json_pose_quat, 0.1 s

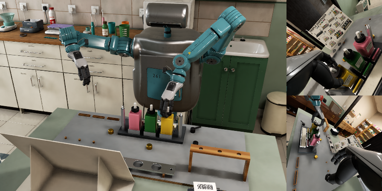R 461 -329 253, -1 1 -100, 72 70 0, 42, tips 15 18 124, 24 75 125, 6 75 126. L 484 76 153, -3 2 -100, -96 27 3, 43, tips 15 -18 124, 24 -76 126, 7 -76 125. Base. Camera 1622 247 834, -86 -21 -46, -24 97 0
{"right": {"position": [0.461, -0.329, 0.253], "rotation": [0.005, -0.390, -0.921, -0.001], "gripper": 0.042, "thumb": [0.015, 0.018, 0.124], "index": [0.024, 0.075, 0.125], "middle": [0.006, 0.075, 0.126]}, "left": {"position": [0.484, 0.076, 0.153], "rotation": [0.006, 0.602, -0.798, -0.015], "gripper": 0.043, "thumb": [0.015, -0.018, 0.124], "index": [0.024, -0.076, 0.126], "middle": [0.007, -0.076, 0.125]}, "base": [0.000, 0.000, 0.000]}

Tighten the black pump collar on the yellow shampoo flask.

{"right": {"position": [0.462, -0.329, 0.253], "thumb": [0.014, 0.018, 0.124]}, "left": {"position": [0.485, 0.076, 0.153], "rotation": [0.006, 0.772, -0.635, -0.011], "gripper": 0.042, "middle": [0.007, -0.075, 0.125]}}
